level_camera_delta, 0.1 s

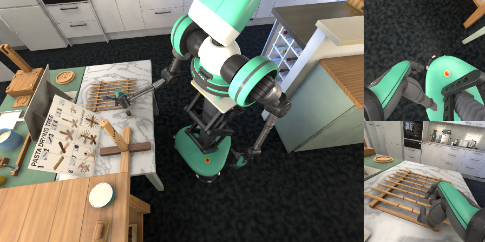R -487 901 742, -52 85 11, -9 -19 98, 12, tips 17 28 106, 17 67 108, 6 44 74, -10 40 66, -22 39 59. L 333 1199 423, -36 72 59, 3 -62 78, 96, tips 15 12 123, 21 -106 124, 4 -106 125, -13 -107 122, -28 -104 102. Base. Camera 1718, -3 85 53, 100 3 0

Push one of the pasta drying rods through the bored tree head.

R493527496500498500499t500500500i500500500m500500500r500500500l500500500 Lt500500500i500500500m500500500 B500500500
